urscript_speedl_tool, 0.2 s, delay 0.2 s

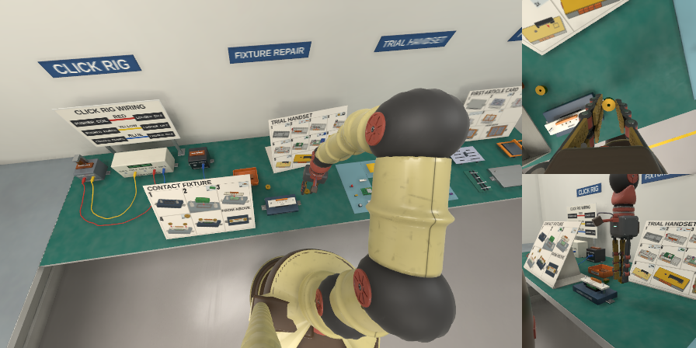R 223 838 396, 0 100 0, 98 0 -20, 25. Base. Camera 940, 0 87 50, 100 0 0

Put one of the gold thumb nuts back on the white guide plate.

speedl(in_tool([-0.037, -0.127, 0.014, 0.00, 0.00, -0.61]), a=5)
rq_move(218)
set_base([0.000, 0.000, 0.00])
